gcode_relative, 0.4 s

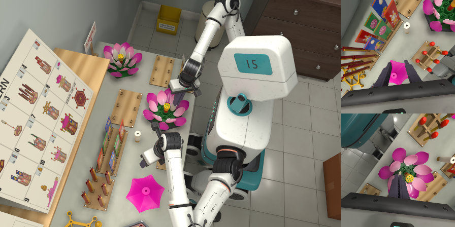R 313 -77 102, 9 7 -99, 81 58 11, 2. L 346 260 148, 24 0 -97, -63 -76 -16, 46. Base. Camera 286 651 1265, 3 -49 -87, -96 -27 12

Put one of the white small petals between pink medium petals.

T1 G91 G1 X-0.1 Y-0.1 Z-0.4 A0.0 B0.0 C0.0 S14.2
